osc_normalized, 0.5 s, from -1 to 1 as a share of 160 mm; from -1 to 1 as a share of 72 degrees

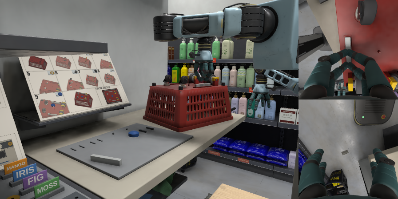R 334 -302 46, 0 0 -100, 0 100 0, 112, tips 19 -66 131, 19 66 131, -19 66 131, -19 -66 131. L 379 115 223, 0 0 -100, 100 1 0, 0, tips 18 3 130, 19 -7 130, -19 -5 131, -19 4 130. Base. Camera -402 902 303, 84 -52 -17, -52 -85 0

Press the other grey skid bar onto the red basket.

[-0.002, 0.001, 0.001, 0.000, 0.000, 0.000, -1.00, 0.000, 0.000, 0.000, 0.000, 0.000, 0.000, 0.000, 0.000, 0.000, 0.000, 0.000, 0.000, -0.167, 0.554, 0.260, 0.001, 0.003, -0.085, 0.50, 0.000, 0.266, 0.112, 0.000, -0.312, 0.175, 0.000, -0.338, 0.193, 0.000, 0.339, 0.188, 0.000, 0.000, 0.000]
